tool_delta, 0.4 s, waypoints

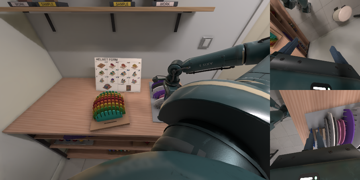R 188 409 389, 0 100 0, 1 0 100, 13. L -404 127 -147, -1 100 0, -71 0 -71, 110. Base. Head -45 41. Camera 585, 0 65 76, 100 0 0

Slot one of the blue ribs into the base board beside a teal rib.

R422471517500500504500 L500500500
